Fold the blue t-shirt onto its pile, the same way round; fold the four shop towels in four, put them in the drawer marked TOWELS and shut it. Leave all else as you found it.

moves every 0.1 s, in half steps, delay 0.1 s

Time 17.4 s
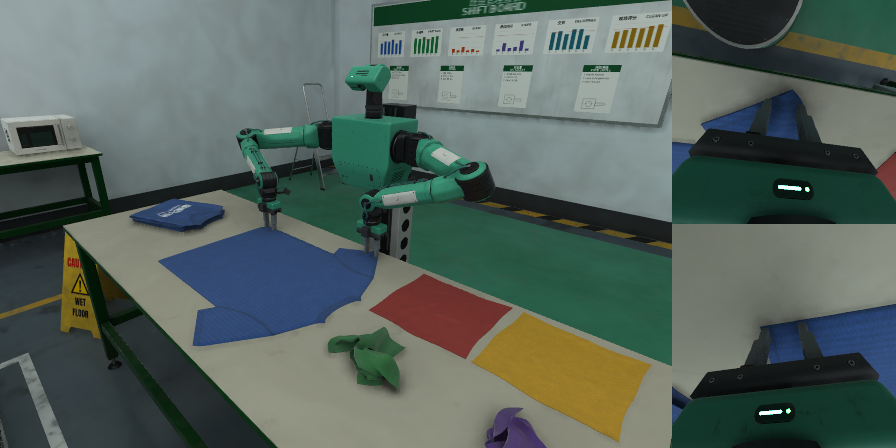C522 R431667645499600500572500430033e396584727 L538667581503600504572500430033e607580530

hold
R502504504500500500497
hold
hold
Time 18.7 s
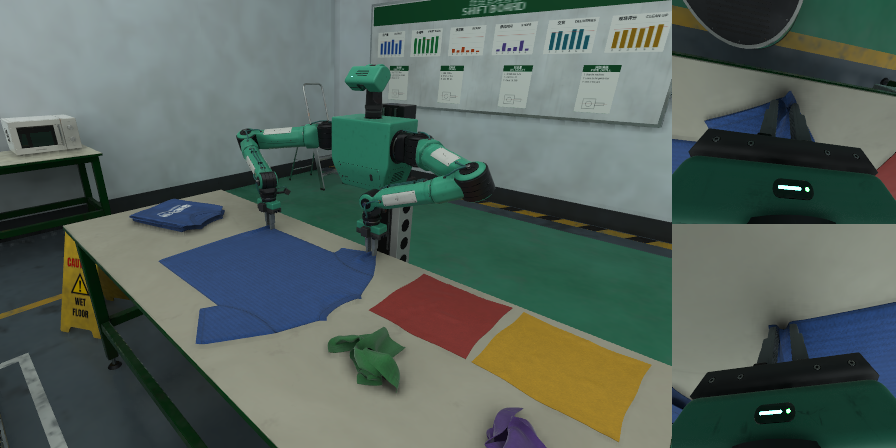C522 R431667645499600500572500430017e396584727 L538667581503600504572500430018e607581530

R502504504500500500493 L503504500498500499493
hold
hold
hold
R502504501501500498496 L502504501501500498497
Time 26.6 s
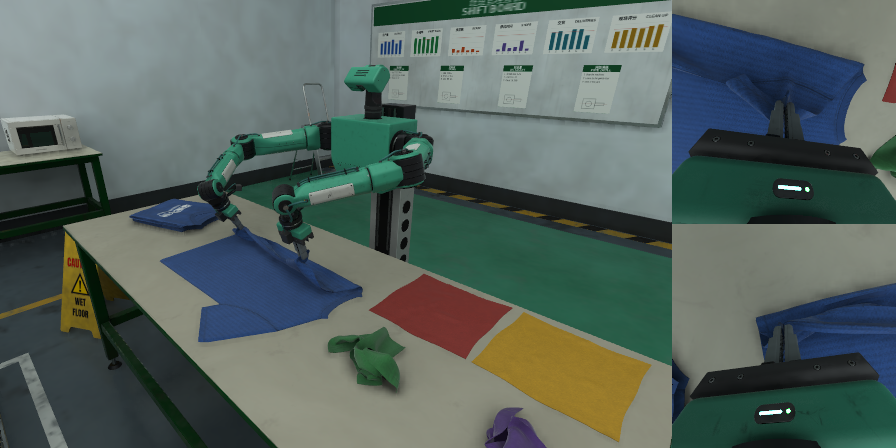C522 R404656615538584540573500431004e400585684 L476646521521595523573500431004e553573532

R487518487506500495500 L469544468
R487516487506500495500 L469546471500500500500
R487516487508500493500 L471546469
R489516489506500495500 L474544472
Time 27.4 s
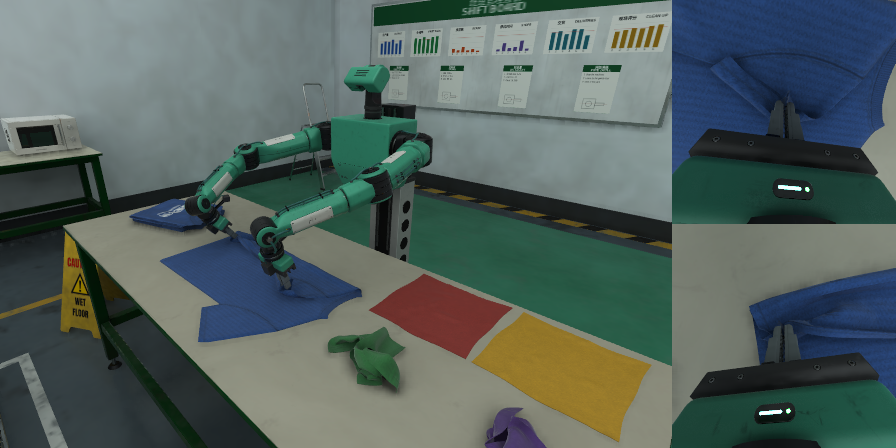C522 R400662611544577546573500431004e407592670 L466663510521595523573500431004e533588542

hold
hold
hold
hold
R505494504 L508488509
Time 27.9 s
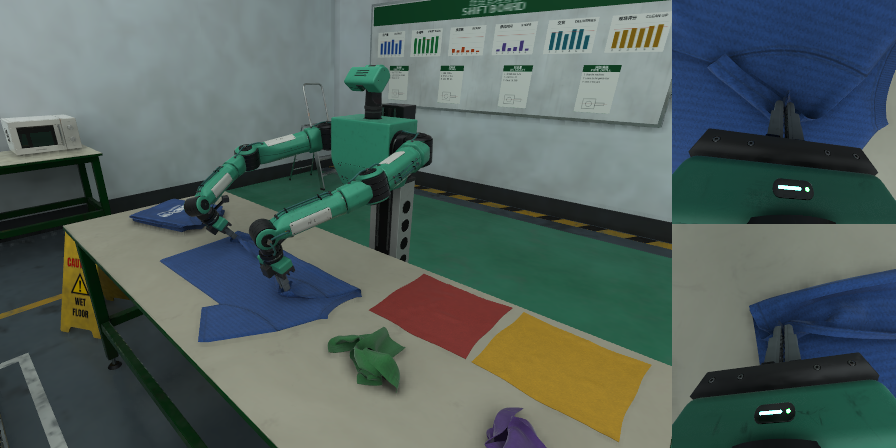C522 R400662611544577546573500431004e407593670 L465663510521595523573500431004e532588543

R508488509 L516474518501500498500e517478488
R515480514 L526458525
R520474520 L531450532502500497500
R521474522500500500500e488484519 L536448535
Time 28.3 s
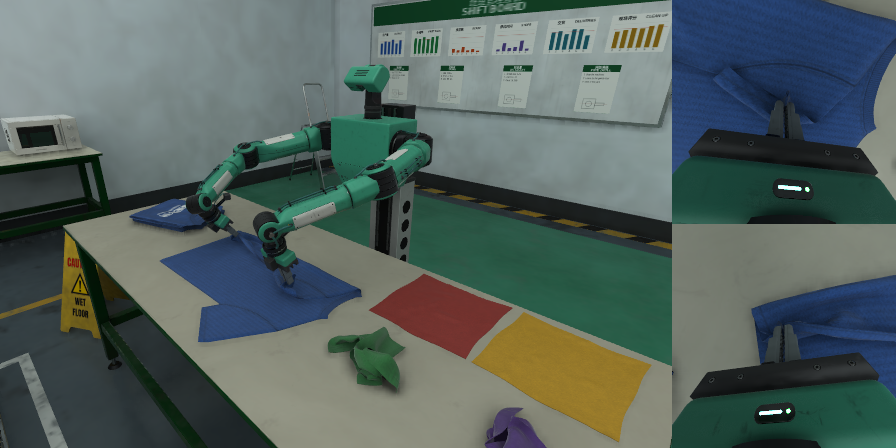C522 R403658614544577546573500431004e404591674 L471655515523595523573499431004e541581537

R518476522e489484517 L537448537504500498500
R520478520e491488518 L537450537504500498500
R521480522 L536452538504500495500
R523480523 L535452540504500495500
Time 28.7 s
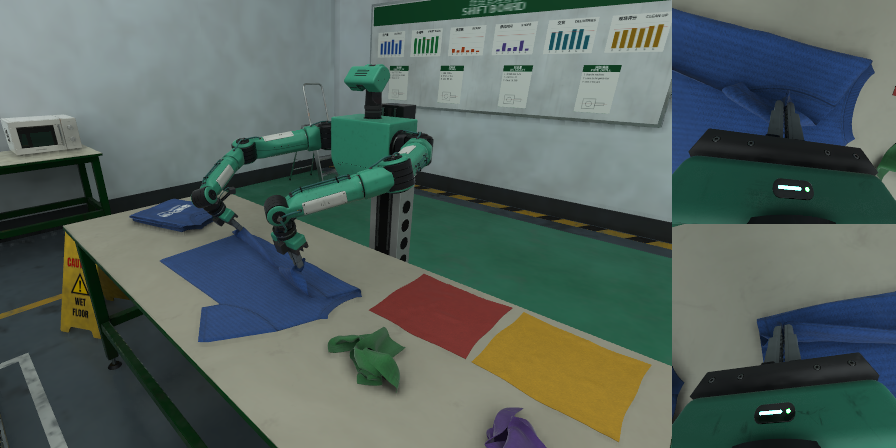C522 R406655617544577546573500431004e401587681 L477646522524594525573500431004e551574533

R520482523 L538452540505500496500
R522482524 L540454539505500496500
R523484523 L540456539504500495500
R522486524 L541458542504500495500e532476495
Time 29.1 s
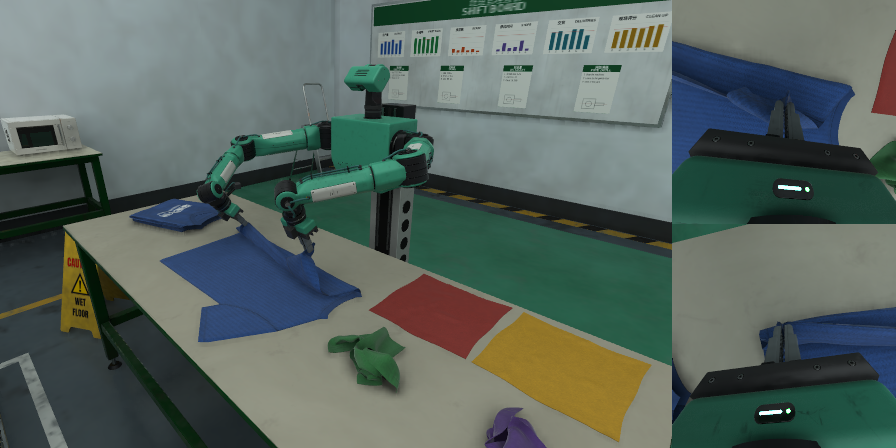C522 R410651622544577546573500431004e399585687 L485637530526593527573500431004e561570530

R523490526e494494518 L541460545505500496500
R525494530501500498500 L546464548506500495500
R528496529502500497500 L549468551508500493500
R526502528504500495500 L546476548506500492500
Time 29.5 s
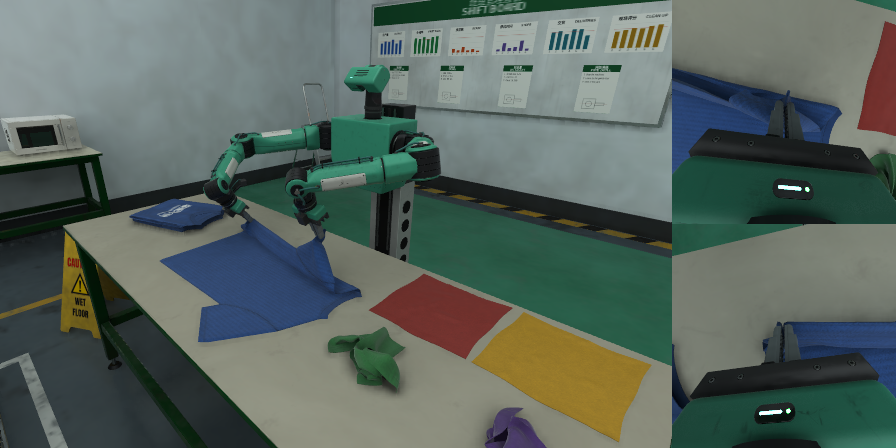C522 R415650628544576547573500431004e398584693 L494629541529590531573500431004e569565529

R521504522505500496500 L538482540507500491500
R508506509 L515500517509500492500
R495506496502500497500 L492522491508500493500
R487508487502500497500 L474542472506500495500
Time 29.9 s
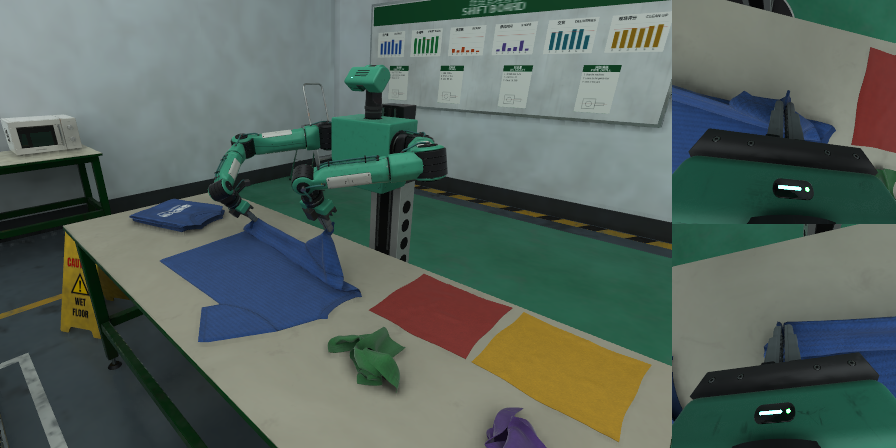C522 R417651630546574549573500431004e398586693 L498629544534587536573500431004e570567529

R482508481502500497500 L466554466506500495500e443532509
R482506478 L464558465504500495500e437530512
R482506481501500498500 L467556464504500495500
R485508483e510500465 L469552465502500497500
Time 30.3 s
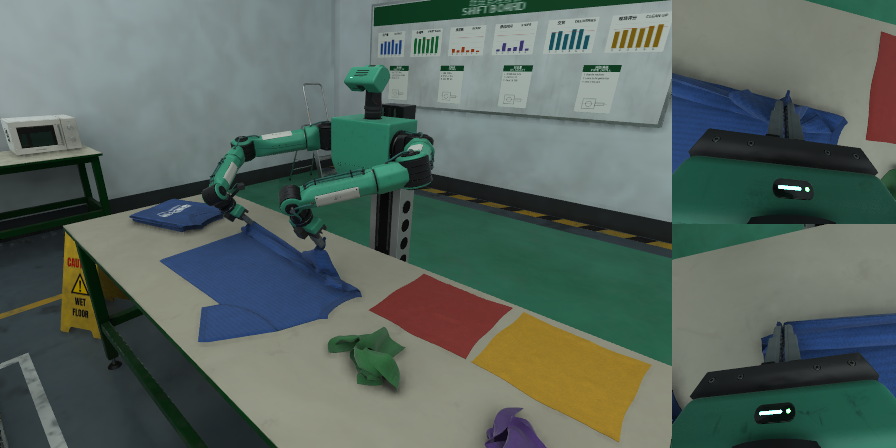C522 R413653625548572550573500431004e399587687 L490641536538583540573500432004e558574531

R485510483501500498500e511496463 L469550468501500498500
R484510482e513496454 L471548469501500498500
R484510482e514502460 L471546469501500498500
R487512485 L472544473501500498500
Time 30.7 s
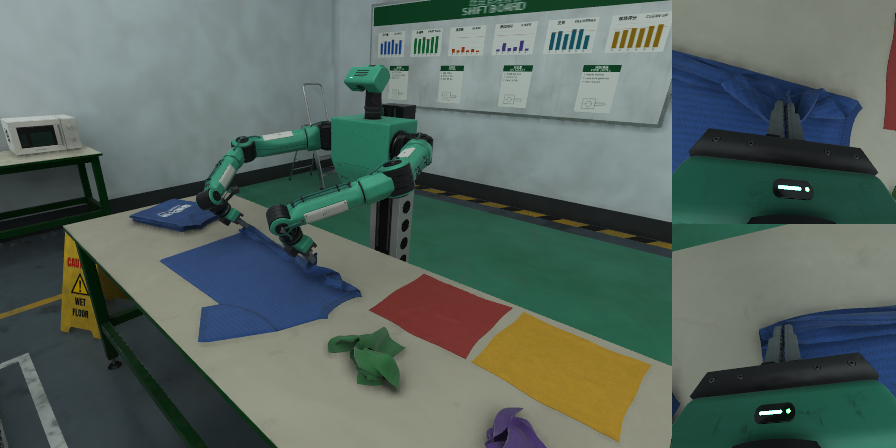C522 R409656621548571551573499431004e401586680 L483653528539582542573500432004e547581535

R489512489502500501500 L476540476501500498500
R490508490 L482528481
R493504492 L489520489500502500500
L496510495
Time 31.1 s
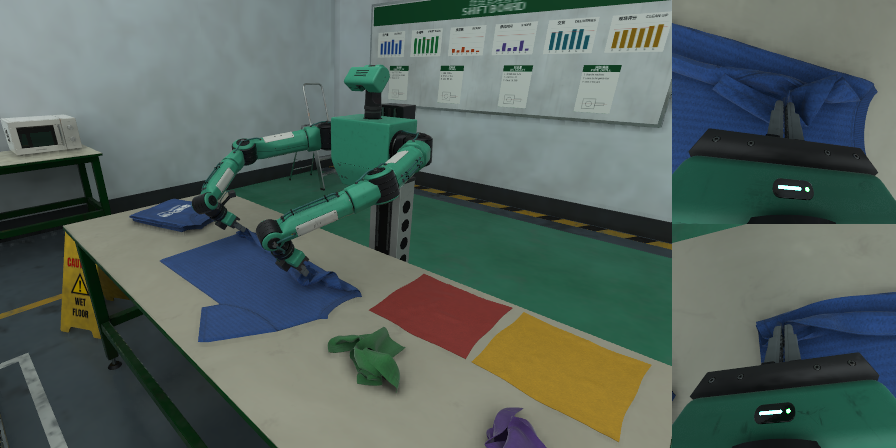C522 R407658619548571551573500431004e403588676 L479659524541581543573500431004e538587540

R502500501 L500502500500500500500
hold
R502498501
hold
L503494502
R503496502 L506484505
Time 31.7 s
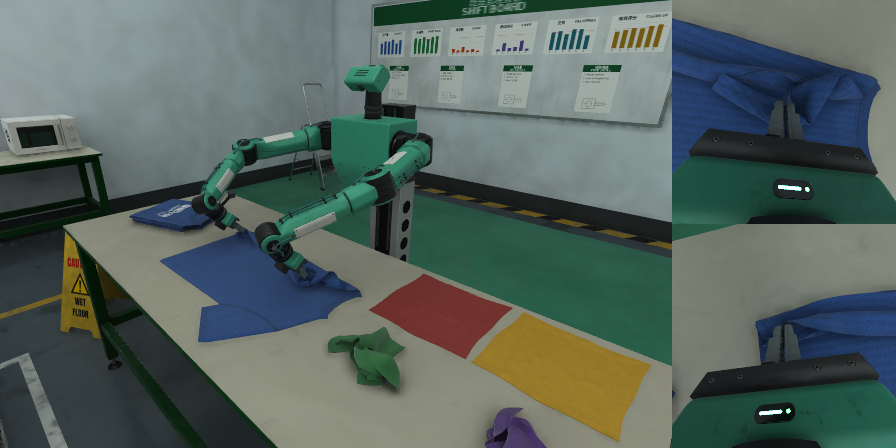C522 R407658619548571551573500431004e403588676 L479659524540581543573500432004e537588540

R505492504 L511470509501500498500
R507486508 L516454515
R508482509 L519444518501500498500e521470486
R510480510 L521438522e524462486
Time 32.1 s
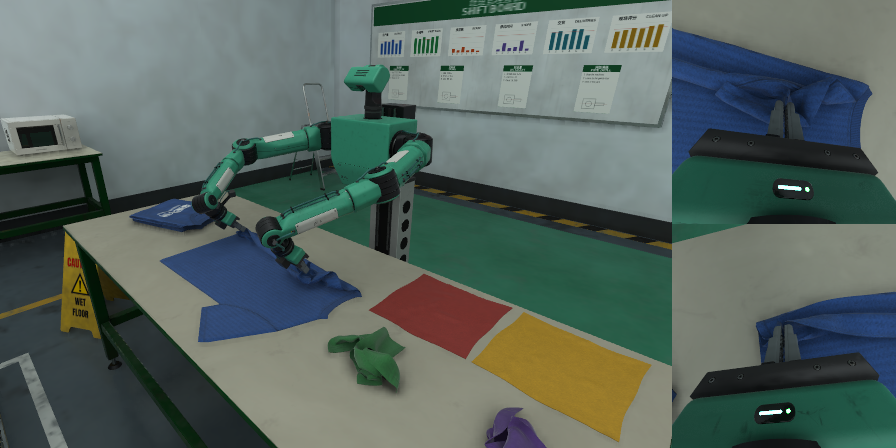C522 R407657619548571551573500431004e402587678 L481653526541580543573500432004e542582537

R510480510 L523438523504500498500
R508480509500500497500 L523438523504500498500
R508482509 L523440523502500497500
R510480510 L520436523502500497500e519464495
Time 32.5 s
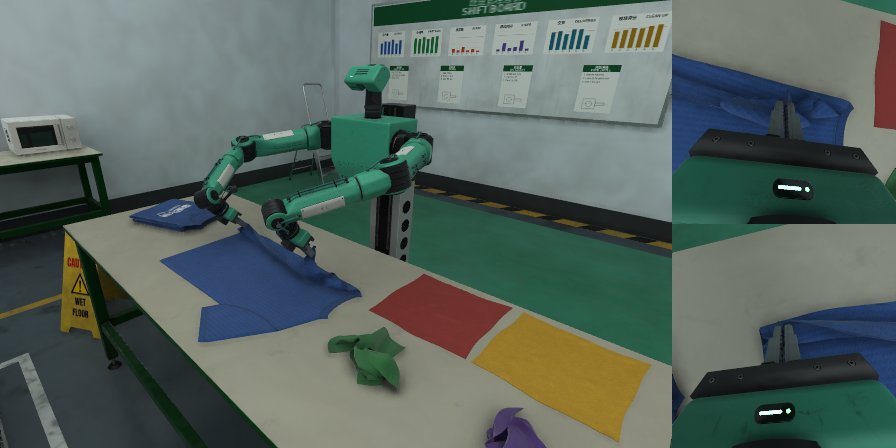C522 R409652621549571551573499431004e401585681 L486638531542579544573500432004e550575533

R510476510 L522434524502500497500e512450497
R510474510e498480503 L523428526504500495500e513448500
R510472510e497474500 L524426524e517460498
R510474510e499476502 L524428524504500498500e514452501
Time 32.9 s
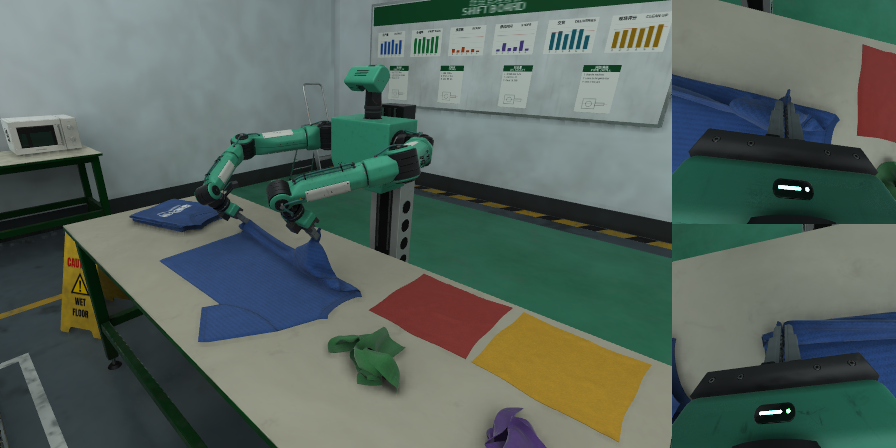C522 R411648623549571551573499432004e400580683 L489626536544577546573499432004e555564532

R511474509e498478503 L525432527505500496500e515450504
R511478511e499484504 L528444529504500495500e516462502
R512484514 L529458531504500495500
R515490517 L533476536
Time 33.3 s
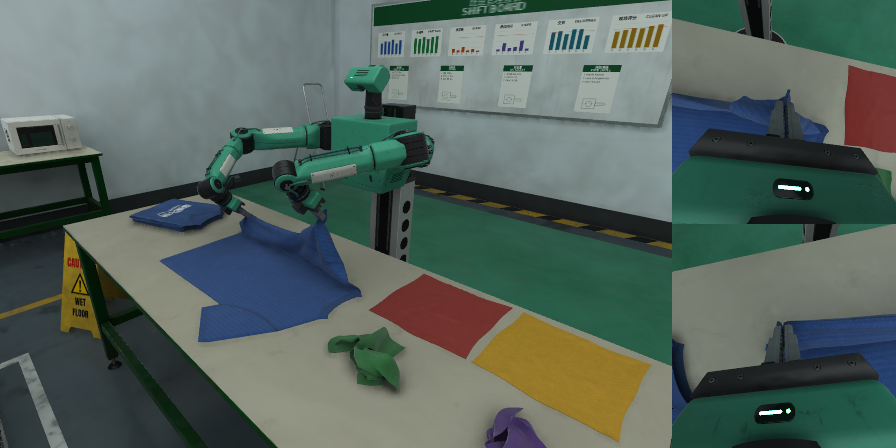C522 R413643626549571551573500432004e399576686 L495612543546575548573500432004e560555532

R518496519 L536494541
R521500522 L542510543
R523502523 L542520543
R521506522 L536528538
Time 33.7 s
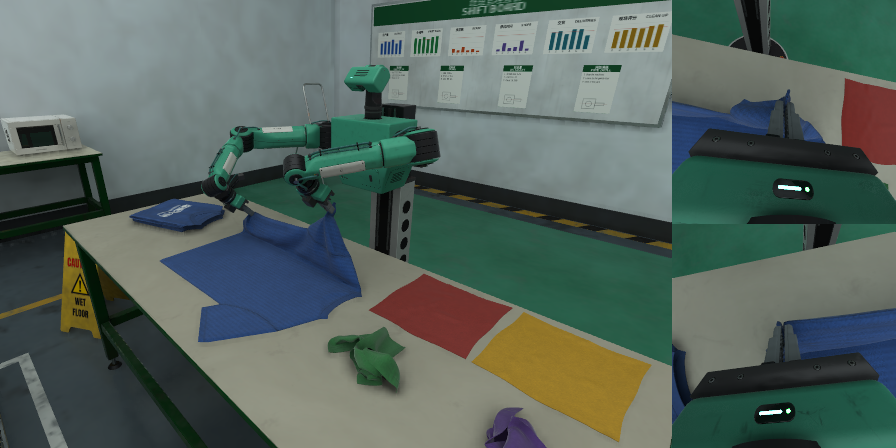C522 R417643630549571551573500432004e398576691 L503614551546575548573500432004e569556530

R516510518 L529530531e514510495
R512510514 L521530522e507506498
R508508509 L513524515e501508498
R505504506 L507512508e498508499
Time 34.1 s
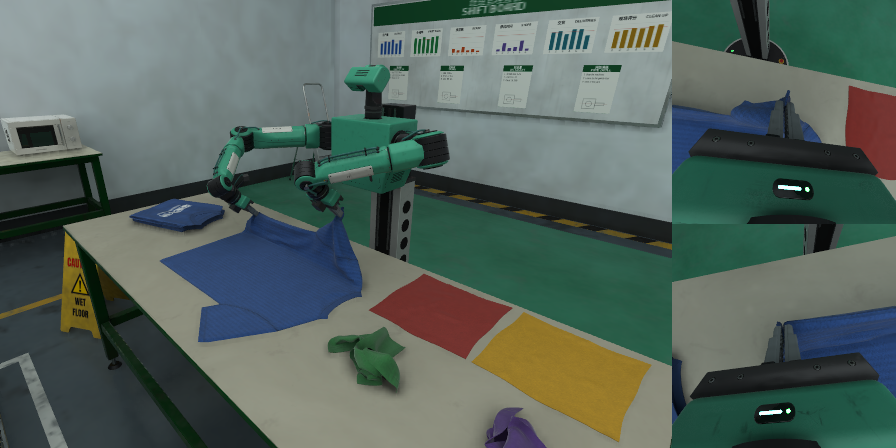C522 R420645632549571551573500432004e397577693 L508619556546574549573500432004e573557530

hold
R502498501 L502498501
hold
hold
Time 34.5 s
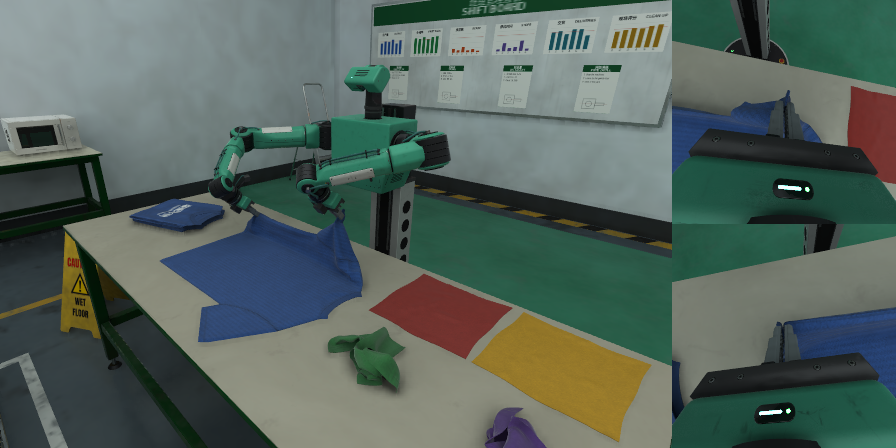C522 R420646633549571551573500431004e397577693 L508620557546574549573500432004e573557530

hold
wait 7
R505498504 L503498502 B501500500
R505498506 L506498505 B502500500
R505498506 L508498506 B503500500
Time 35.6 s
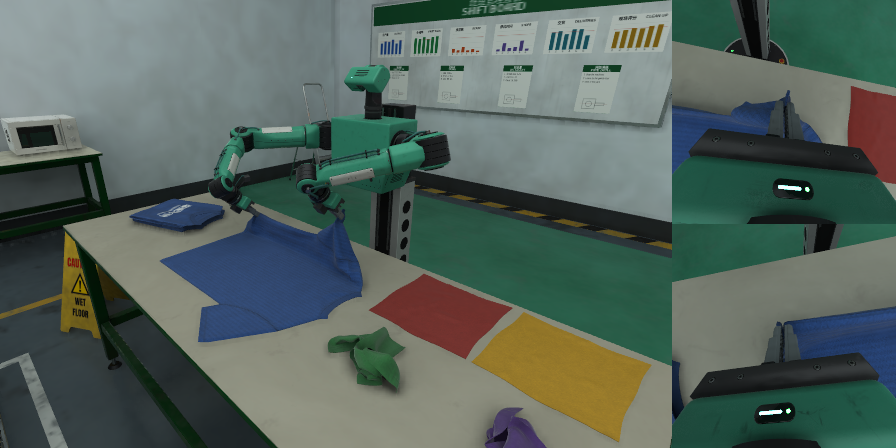C522 R420646633549571551573500432004e397577693 L508620557546574549573500432004e573557529

R507498508 L507500508 B504500500
R508498509 L508498509 B506500500
R510498510 L511498511 B507500500
R511498511 L511498511 B508500500
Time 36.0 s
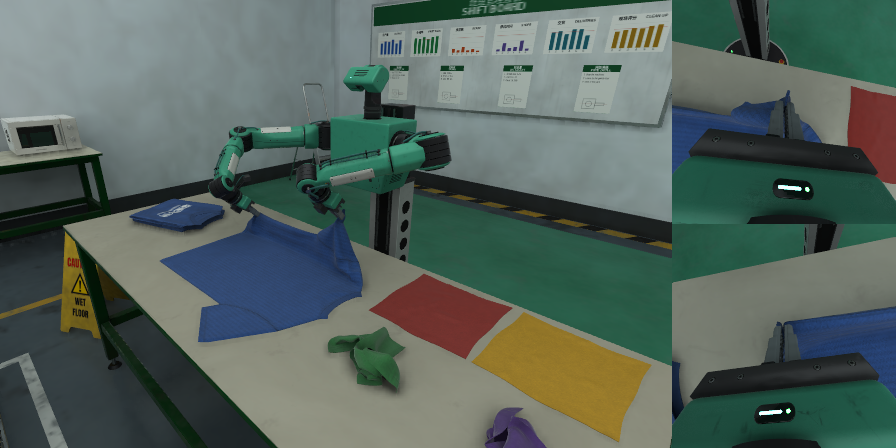C522 R420646633549571551573500431004e395577693 L508620557546574549573500432004e573557527

R515498514 L513498513 B508500500
R516498515e498492506 L515498517 B509500500
R516498518e498494506 L516498518 B510500500
R516498518 L518498516 B512500500
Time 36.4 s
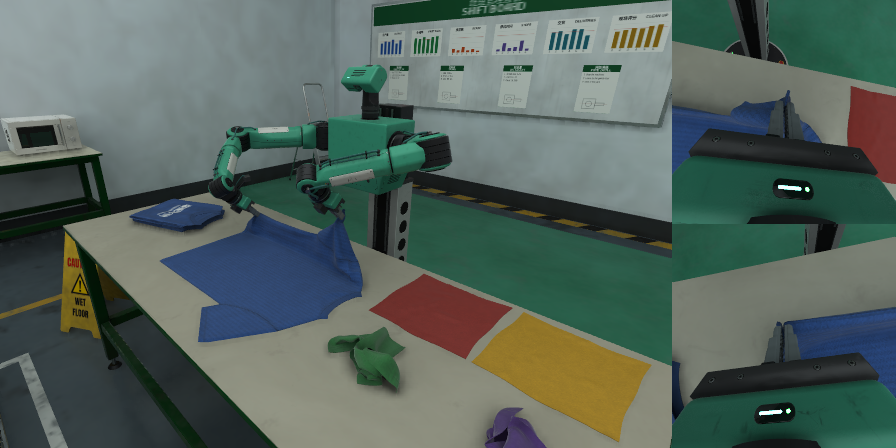C522 R420646633549571551573500432004e392576693 L508620557546574549573500432004e573557524

R516500518 L518498516501500498500 B512500500
R519498518 L520498520 B513500500
R521498522 L521498522 B514500500
R521498522 L521498522 B515500500
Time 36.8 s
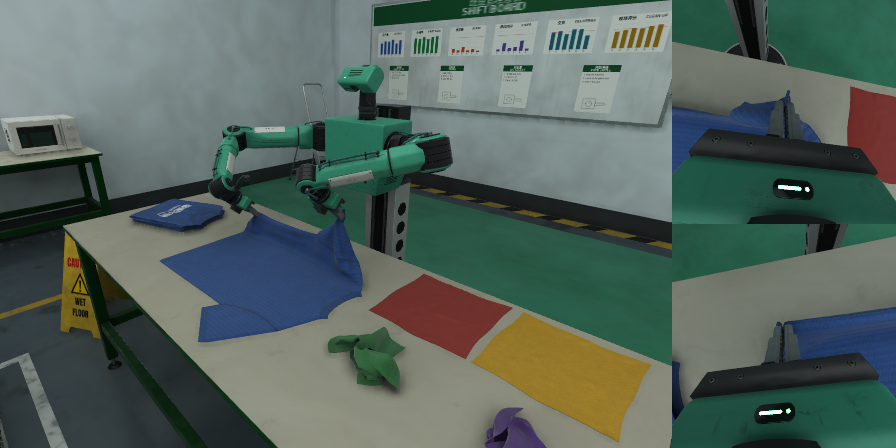C522 R420646633549571551573500432004e387576693 L508620557546574549573500432004e572557520

R521498522 L521498522 B515500500
R523498523 L523498523 B515500500
R523498526 L524498524 B516500500
R525498527 L526498525e514492501 B516500500
